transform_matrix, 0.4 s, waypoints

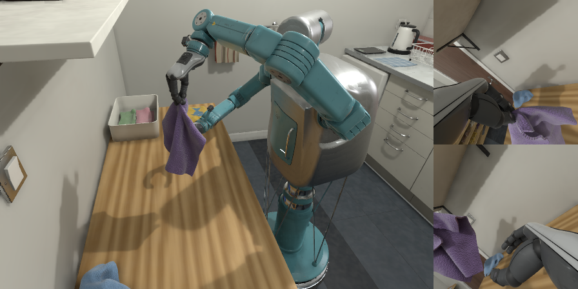R 508 -60 189, 13 99 -1, 99 -13 -1, 44, tips 15 17 124, 21 76 126, 4 77 125. L 540 98 440, 7 6 -100, -76 -65 -9, 0, tips 15 -38 125, 22 -51 126, 5 -40 121. Base. Camera 604 815 772, -20 -80 -56, -97 24 0
right matrix: 0.009 0.991 0.132 0.508 0.011 -0.132 0.991 -0.060 1.000 -0.007 -0.013 0.189; gripper: 0.044; thumb: 0.015 0.017 0.124; index: 0.021 0.076 0.126; middle: 0.004 0.077 0.125
left matrix: 0.649 -0.758 0.067 0.540 -0.761 -0.646 0.061 0.098 -0.003 -0.091 -0.996 0.440; gripper: 0.000; thumb: 0.015 -0.038 0.125; index: 0.022 -0.051 0.126; middle: 0.005 -0.040 0.121
base: 0.000 0.000 0.000

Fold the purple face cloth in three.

right matrix: -0.001 0.998 0.055 0.514 -0.086 -0.055 0.995 -0.046 0.996 -0.003 0.086 0.194; index: 0.021 0.076 0.125; middle: 0.004 0.076 0.125
left matrix: 0.474 -0.877 0.075 0.540 -0.880 -0.473 0.040 0.100 0.001 -0.085 -0.996 0.454; thumb: 0.022 -0.081 0.101; index: 0.017 -0.022 0.110; middle: 0.005 -0.036 0.118
